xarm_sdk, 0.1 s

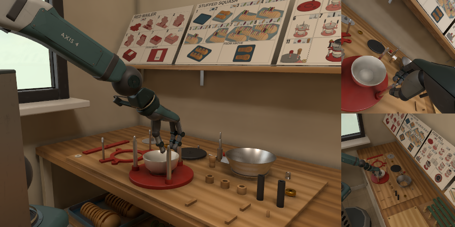R 330 -321 136, 5 -7 -100, 62 -78 9, 21, tips 15 29 125, 24 65 125, 6 65 126. Base. Camera -472 -365 382, 98 4 -18, 4 -100 0
arm.set_servo_cartesian([329.8, -320.7, 136.1, 174.9, 0.1, 38.1])
arm.set_gripper_position(184)
arm.move_thumb(15.1, 28.9, 124.5)
arm.move_index(24.0, 64.5, 125.3)
arm.move_middle(6.1, 65.0, 125.5)
base.move(0.0, 0.0, 0.0)

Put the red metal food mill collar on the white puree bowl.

arm.set_servo_cartesian([329.8, -320.7, 138.0, 174.9, 0.3, 37.9])
arm.set_gripper_position(187)
arm.move_thumb(15.1, 28.2, 124.7)
arm.move_index(24.1, 64.7, 125.2)
arm.move_middle(6.0, 65.5, 125.8)
base.move(-0.1, 0.0, 0.0)
